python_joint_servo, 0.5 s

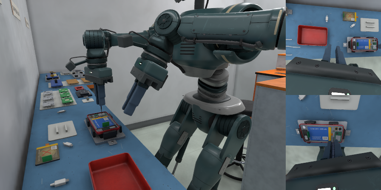R joints 89 15 -90 90 -91 90 -120, 450 -4 87, -1 0 -100, 26 -96 0, 9. L joints 87 69 -83 131 -111 74 53, 438 232 135, 49 -11 -87, -20 -98 1, 16. Torso joints 375. Base. Camera 592 629 290, -42 -86 -28, -90 44 -2
right.servo_j([1.554, 0.255, -1.565, 1.564, -1.580, 1.578, -2.100])
right.gripper.move(0.009)
left.servo_j([1.518, 1.205, -1.453, 2.291, -1.944, 1.297, 0.926])
left.gripper.move(0.016)
torso.move(0.375)
base.move(0.000, 0.000, 0.000)

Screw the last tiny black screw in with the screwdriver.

right.servo_j([1.546, 0.257, -1.570, 1.564, -1.588, 1.570, -2.682])
right.gripper.move(0.000)
